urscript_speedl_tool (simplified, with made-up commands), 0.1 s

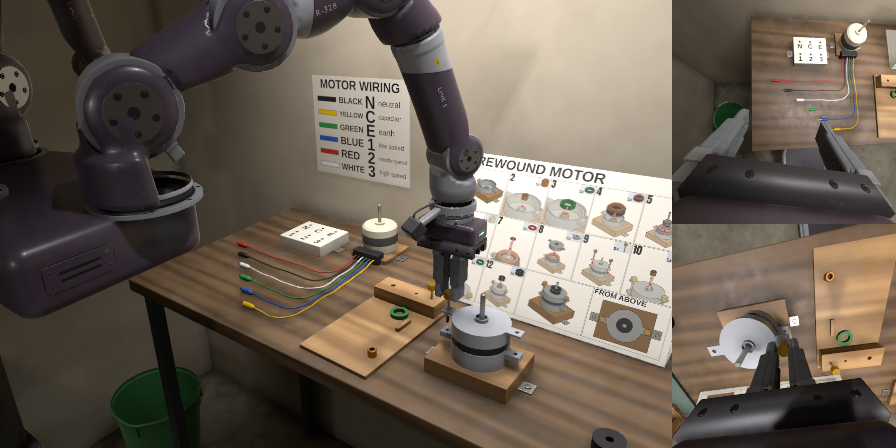R 161 439 787, 0 100 0, -78 0 63, 17. L -375 278 1151, 39 87 31, 64 -1 -77, 94. Base. Camera 571, -2 37 93, 100 5 0

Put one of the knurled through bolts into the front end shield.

right: speedl(in_tool([0.001, -0.002, 0.023, 0.00, 0.00, 0.00]), a=5)
right: rq_move(255)
left: speedl(in_tool([0.000, 0.000, 0.000, 0.00, 0.00, 0.00]), a=5)
left: rq_move(0)
set_base([0.000, 0.000, 0.00])
